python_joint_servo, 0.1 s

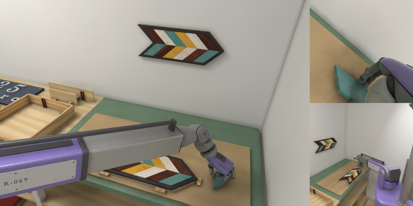R joints 59 78 293 -33 -57 63, 416 -761 36, 0 0 -100, -31 -95 0, 32, tips 15 24 121, 23 71 123, 6 71 122, -8 30 75, -17 31 66. Torso joints 697. Base. Camera -228 -493 775, 85 0 -53, 1 -100 2
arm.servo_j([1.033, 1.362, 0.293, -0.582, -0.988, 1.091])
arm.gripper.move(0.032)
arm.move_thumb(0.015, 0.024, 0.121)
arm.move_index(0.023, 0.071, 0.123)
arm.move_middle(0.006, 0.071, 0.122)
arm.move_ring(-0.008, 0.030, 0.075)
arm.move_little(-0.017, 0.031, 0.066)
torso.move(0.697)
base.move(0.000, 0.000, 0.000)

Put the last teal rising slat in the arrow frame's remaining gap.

arm.servo_j([1.009, 1.385, 0.276, -0.599, -1.044, 1.130])
arm.gripper.move(0.017)
arm.move_thumb(0.018, 0.053, 0.110)
arm.move_index(0.021, 0.053, 0.118)
arm.move_middle(0.005, 0.055, 0.116)
arm.move_ring(-0.008, 0.030, 0.071)
arm.move_little(-0.016, 0.030, 0.062)
